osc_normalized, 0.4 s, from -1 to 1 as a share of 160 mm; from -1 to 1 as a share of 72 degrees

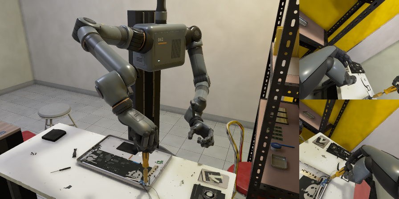R 590 -510 171, 4 2 -100, 93 36 4, 6, tips 17 30 123, 25 62 124, 6 45 63, -14 43 56. L 560 -226 82, 32 -95 -4, -94 -32 9, 40, tips 16 -18 123, 26 -75 124, 6 -75 124, -13 -40 67. Camera 1070 -865 582, -73 57 -38, 61 79 1

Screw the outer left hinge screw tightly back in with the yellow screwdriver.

[-0.010, -0.010, -0.002, 0.000, -0.004, -0.288, 1.00, 0.000, 0.000, 0.000, 0.000, 0.000, 0.000, 0.000, 0.000, 0.000, 0.000, 0.000, 0.000, 0.000, 0.000, 0.000, 0.000, 0.000, 0.000, 0.16, 0.000, 0.000, 0.000, 0.000, 0.000, 0.000, 0.000, 0.000, 0.000, 0.000, 0.000, 0.000]
